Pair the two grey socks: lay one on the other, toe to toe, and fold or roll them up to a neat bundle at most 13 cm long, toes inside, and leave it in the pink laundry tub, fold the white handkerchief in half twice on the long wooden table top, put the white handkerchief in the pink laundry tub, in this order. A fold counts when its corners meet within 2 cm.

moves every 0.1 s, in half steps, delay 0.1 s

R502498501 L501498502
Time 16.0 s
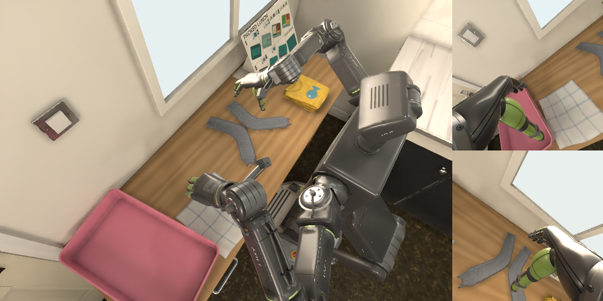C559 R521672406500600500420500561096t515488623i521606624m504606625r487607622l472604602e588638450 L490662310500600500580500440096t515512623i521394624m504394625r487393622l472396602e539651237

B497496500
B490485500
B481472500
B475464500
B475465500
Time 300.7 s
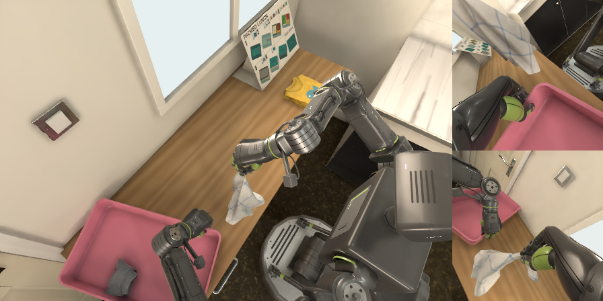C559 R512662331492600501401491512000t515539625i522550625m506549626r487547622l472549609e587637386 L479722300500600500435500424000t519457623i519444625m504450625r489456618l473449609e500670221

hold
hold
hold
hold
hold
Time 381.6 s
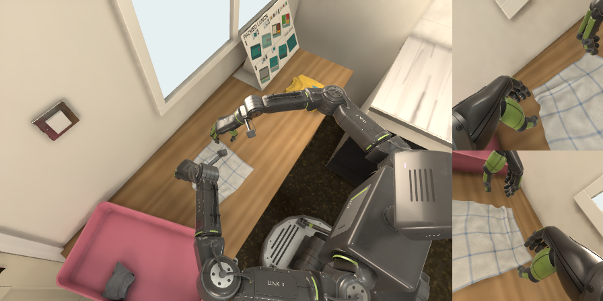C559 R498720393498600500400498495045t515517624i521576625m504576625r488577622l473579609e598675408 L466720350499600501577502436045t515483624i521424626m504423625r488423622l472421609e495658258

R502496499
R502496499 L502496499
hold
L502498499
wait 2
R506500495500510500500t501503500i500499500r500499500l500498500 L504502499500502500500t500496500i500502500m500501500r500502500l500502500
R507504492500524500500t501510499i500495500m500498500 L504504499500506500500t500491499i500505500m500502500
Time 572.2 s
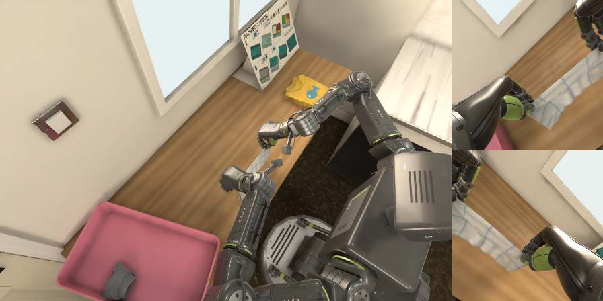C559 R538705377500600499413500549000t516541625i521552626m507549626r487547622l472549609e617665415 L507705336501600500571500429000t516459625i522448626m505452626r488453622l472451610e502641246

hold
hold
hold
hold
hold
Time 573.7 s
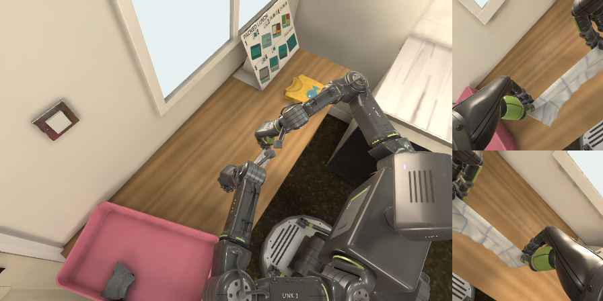C559 R538706376520597489415523548000t516541625i521552626m507549626r487547622l472549609e612665414 L508706336516597485569478431000t516459625i522448626m505452626r488453622l472451610e501642252

R502504499485500473500 L501504498477502479500
R502504499486498475500 L502504499479502479500
R502504501488498478500 L502504499482500482500
R502504501491500483500 L502502499486500485500
R502502499493500488500 L501500498490502491500
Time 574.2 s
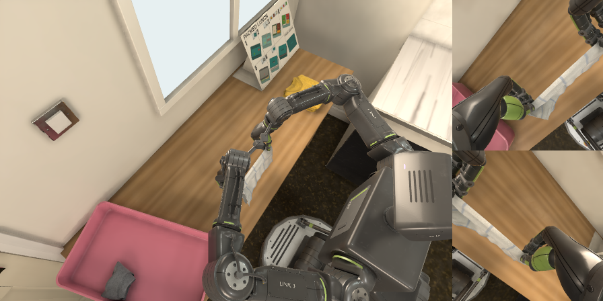C559 R539707376541588477423547543000t516541625i521553626m507549626r487547622l472549609e606665411 L508708335534588467563453438000t516459625i522447626m505452626r488453622l472451610e501643260

L501500498495502494500
hold
L501498498498500499500
R502498501 L501498498
hold
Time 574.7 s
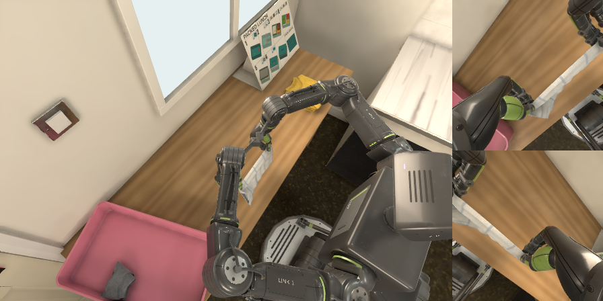C559 R540708376546585474426553541000t516541625i521553626m507549626r487547622l472549609e604666410 L509708335538585463560447440000t516459625i522447626m505452626r488453622l472451610e501645262

hold
hold
hold
hold
R488498511501500502500e497492497 L485498508503500503500
R472496523504500507500 L471498521507500506500
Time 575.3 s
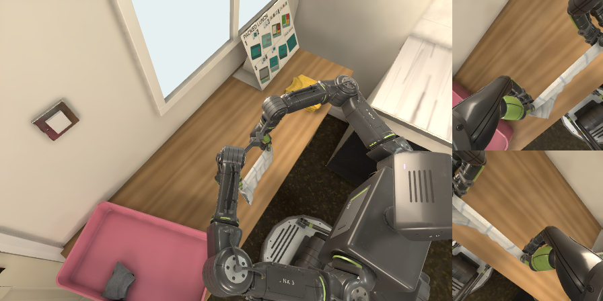C559 R540708376546585474426552541000t516541625i521553626m507549626r487547622l472549609e604666410 L509708335538585463560447440000t516459625i522447626m505452626r488453622l472451610e501645262

R461494532507500512500 L460496530510500509500
R453494538510500515500 L452496536513500514500e502500515
R448494541510500515500 L447496539514500515500e503500518
R448494541509500517500 L447494539514500515500e501504517
R448496541511500518500 L447494539514500515500e501508519
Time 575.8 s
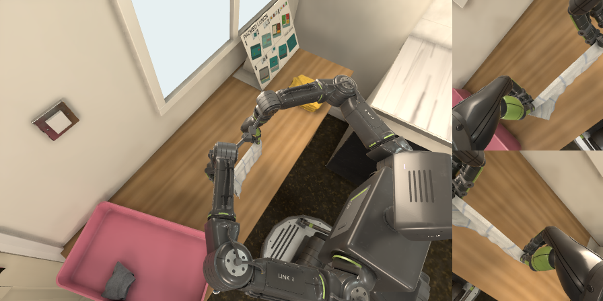C559 R528707385536591480421541545000t517541625i521553626m507549626r487547622l472549609e602664409 L497707344529591472565459436000t516459625i522447626m505452626r488453622l472451610e501645265

R450496542511500518500 L446494540515500513500
R448496541509498517500 L446496540515500513500
R448494541509498517500 L446496540514500515500
R448494541511500518500 L448496541514500515500
R448494541511500520500 L448494541516500515500
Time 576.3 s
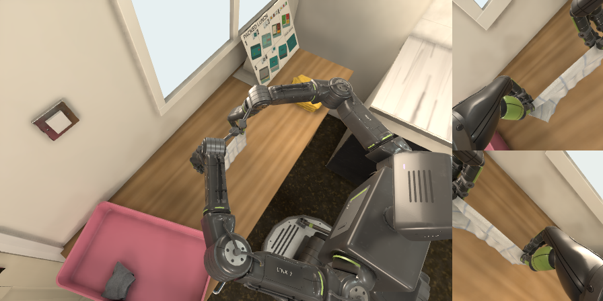C559 R513706396521597489415524547000t516541625i521553626m507549626r487547622l472549609e598665407 L482706355517597484569476431000t516459625i522447626m505452626r488453622l472451610e501648270

R451496540509500519500 L449496539514500515500e503510524
R451496538509500517500 L449496537514500515500
R456496535510500515500 L455496533513500512500
R464498529507500512500 L463498527512498510500
R473498519505500510500 L473496521508498509500
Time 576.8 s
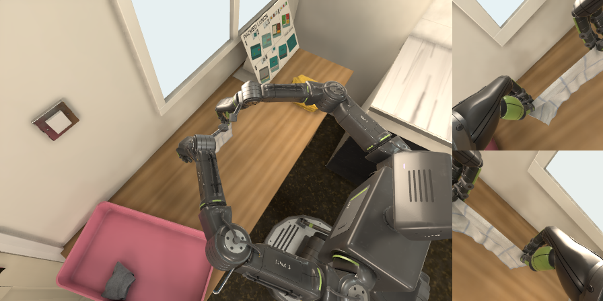C559 R499705407505600497413506548000t516541625i520553626m507549626r487547622l472549609e593667404 L468706366505600496570494429000t516459625i522447626m505452626r488453622l472451610e501651276

R483496514504500507500 L481498513505500506500
R491496508 L492498506503500503500
R500500500e499494498
R508510494e505500504 L508508494
R516518488 L517518486
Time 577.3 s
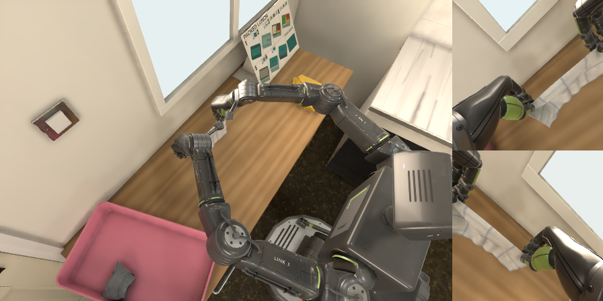C559 R494706410501600499413501549000t516541625i520553626m507549626r487547622l472549609e591667403 L463706369500600500571500430000t516459625i522447626m505452626r488453622l472451610e501653278

R527528481502500501500 L525528480
R532532476501500502500 L530532476501500502500e493494475
R537530473501500504500 L536528471503500503500
R542524471503500505500 L539522468505500506500
R545518467505500506500 L541518466505500506500
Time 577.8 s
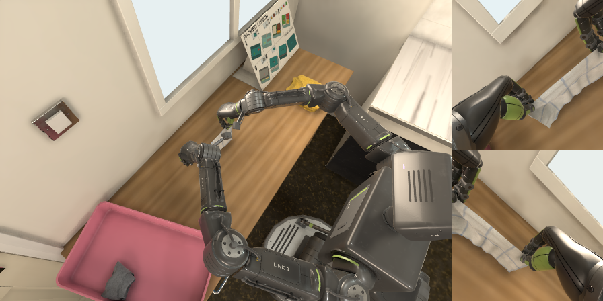C559 R501713405498600501413498549000t516541625i520553626m507549626r487547622l472549609e599671408 L470713364499600501571502429000t516459625i522447626m505452626r488453622l472451610e500652271

R546516466504500507500 L542516464505500506500
R543516467504500507500 L542516464507500506500e497492468
R543518469504500507500 L541518466507500506500
R542522471504500507500e531510513 L539522468506500508500
R542528471504500507500e526510510 L539526468506498508500
